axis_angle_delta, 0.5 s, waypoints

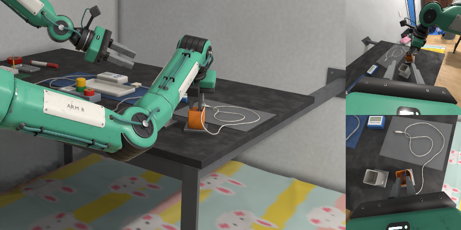R 855 -232 81, 44 25 -86, 48 -88 -1, 15. L 744 -77 206, 65 -64 -41, -76 -51 -40, 40. Camera -430 -1157 570, 75 59 -31, 62 -78 2

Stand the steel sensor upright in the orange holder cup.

right position: -0.9 -0.2 1.5; rotation: -0.03 -0.98 -0.20 0.3
left position: 0.0 0.0 0.0
